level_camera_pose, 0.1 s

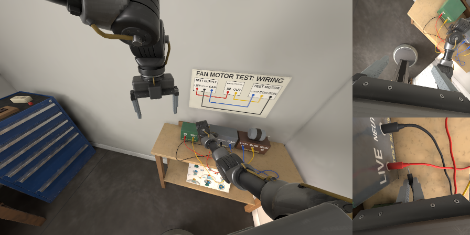R 223 743 547, 26 96 1, -14 4 -99, 11. L -64 247 317, 0 100 0, 98 0 22, 110. Camera 771, 0 65 76, 100 0 0
R556686387526596501486504401011 L484562329500600500598500522110

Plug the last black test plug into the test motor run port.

R553674385526596499486503401000
